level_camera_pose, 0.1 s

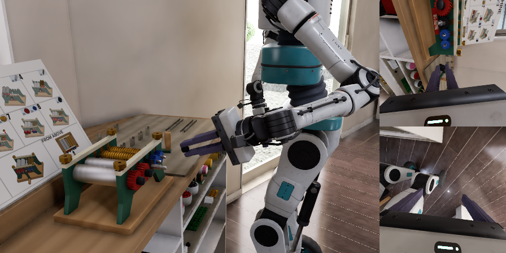R 350 559 1531, 22 94 -25, 34 16 92, 128. L -10 325 855, -78 39 49, -41 -91 8, 17. Base. Camera 1175, -1 30 95, 100 2 0
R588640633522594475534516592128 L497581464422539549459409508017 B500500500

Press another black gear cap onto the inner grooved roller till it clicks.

L498582456414529541471405506000
